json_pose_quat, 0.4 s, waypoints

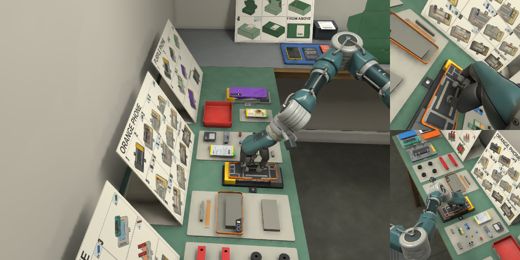R 510 -63 35, 0 0 -100, 97 25 0, 12, tips 15 27 124, 15 65 125, 7 44 74, -10 40 66, -22 39 59. Base. Camera 378 825 833, 28 -76 -59, -94 -33 -2
{"arm": {"position": [0.510, -0.063, 0.035], "rotation": [0.002, 0.611, 0.791, 0.000], "gripper": 0.012, "thumb": [0.015, 0.027, 0.124], "index": [0.015, 0.065, 0.125], "middle": [0.007, 0.044, 0.074], "ring": [-0.010, 0.040, 0.066], "little": [-0.022, 0.039, 0.059]}, "base": [0.000, 0.000, 0.000]}

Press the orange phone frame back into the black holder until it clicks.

{"arm": {"position": [0.507, -0.064, 0.018], "rotation": [0.000, 0.611, 0.792, -0.005], "gripper": 0.000, "thumb": [0.017, 0.039, 0.122], "index": [0.017, 0.055, 0.123], "middle": [0.007, 0.044, 0.069], "ring": [-0.010, 0.040, 0.062], "little": [-0.020, 0.039, 0.056]}}
